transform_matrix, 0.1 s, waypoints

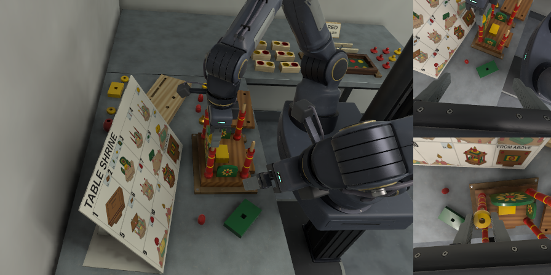R 419 58 1000, 0 0 -100, 0 -100 0, 31. L 333 275 1125, 17 -50 -85, -95 -31 0, 110. Base. Camera 532 621 1587, -11 -69 -72, -99 6 10
right matrix: 1.000 -0.001 -0.003 0.419 -0.001 -1.000 -0.001 0.058 -0.003 0.001 -1.000 1.000; gripper: 0.031
left matrix: 0.265 -0.950 0.165 0.333 -0.810 -0.312 -0.497 0.275 0.524 -0.002 -0.852 1.125; gripper: 0.110
base: 0.000 0.000 0.000

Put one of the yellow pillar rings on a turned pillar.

right matrix: 1.000 0.000 0.000 0.419 0.000 -1.000 -0.002 0.059 0.000 0.002 -1.000 0.987; gripper: 0.000
left matrix: 0.272 -0.948 0.164 0.333 -0.810 -0.318 -0.493 0.275 0.519 0.001 -0.855 1.125
